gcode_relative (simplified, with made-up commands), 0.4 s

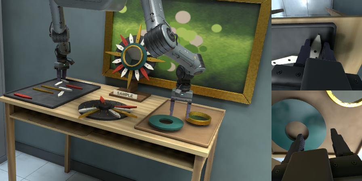R 136 -440 877, 0 0 -100, 21 -98 0, 65. L 436 496 820, 0 0 -100, 98 -19 0, 32. Base. Camera -1137 -743 1358, 88 38 -28, 41 -91 9

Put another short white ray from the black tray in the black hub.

T2 G91 G1 X0.0 Y0.0 Z0.0 A0.0 B0.0 C0.0 S15.5
